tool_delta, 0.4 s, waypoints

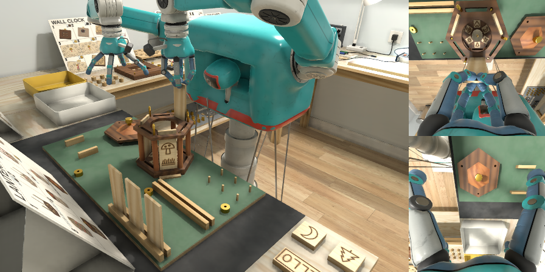R -274 318 981, 1 100 1, -100 1 1, 126, tips 0 -94 108, 94 0 109, 0 92 111, -94 0 109. L -61 281 814, 4 100 2, -100 4 4, 5, tips 0 9 121, 10 0 121, 0 -9 122, -9 0 122. Base. Camera 524, 1 48 88, 100 -2 0

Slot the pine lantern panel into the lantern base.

R500500500t500500500i500500499m500502498r500500500 L501503556501500500495t500479485i468501471m502531474r529501476 B500500500
